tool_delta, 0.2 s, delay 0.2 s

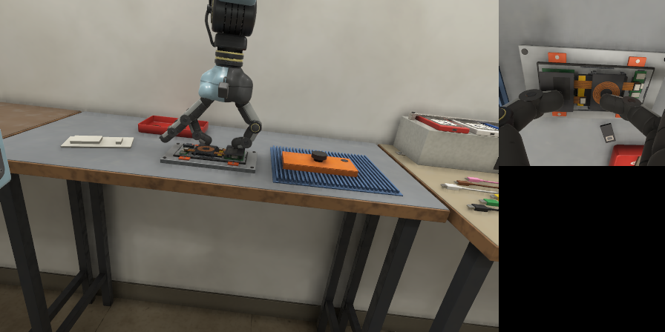R -44 216 655, -2 100 0, -100 -2 6, 45, tips 0 -35 158, 30 122 159, 0 33 160, -30 125 157. Camera 254, 4 37 93, 100 -10 0

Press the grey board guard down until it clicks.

R500502516500500500501t500500500i500503497m500499500
